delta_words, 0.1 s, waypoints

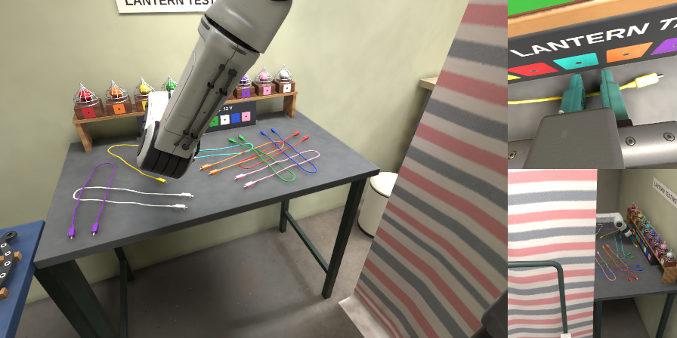R -267 461 916, -25 77 59, 92 0 38, 22. Base. Camera 1309, 1 56 83, 100 -1 0

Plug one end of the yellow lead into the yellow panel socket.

R right 1 down 8 near 2 cw 1 B500500500
